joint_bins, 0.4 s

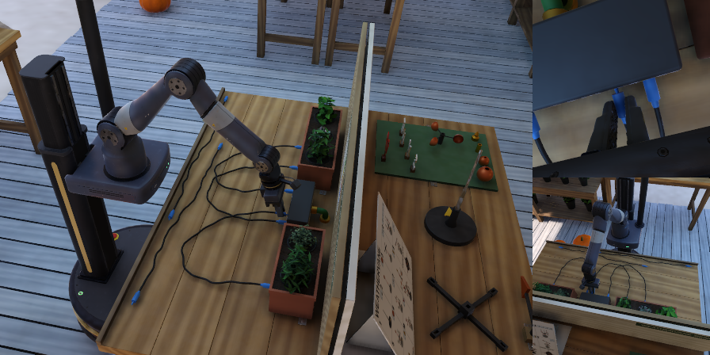R joints 8 52 74 4 40 -12, 634 -76 47, 25 0 -97, 1 -100 0, 12. Torso joints 498. Base. Camera 781 -1210 1222, -13 73 -67, 98 20 3

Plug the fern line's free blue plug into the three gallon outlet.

127 133 118 129 128 128 0 128 128 128 128
